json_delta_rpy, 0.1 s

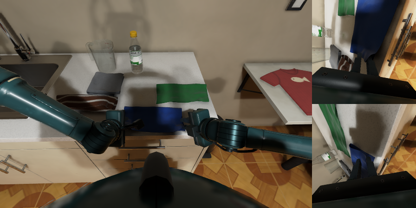R 428 -108 943, 62 38 -69, -65 -24 -72, 18. L 434 119 942, 70 -9 -70, -71 0 -71, 16. Base. Head 0 48. Camera 108 0 1408, 67 0 -74, 0 -100 0

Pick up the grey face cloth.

{"right": {"position": {"x": -3.2, "y": -1.6, "z": 3.0}, "grip": 0.17}, "left": {"position": {"x": -3.5, "y": 0.1, "z": 3.5}, "grip": 0.17}}
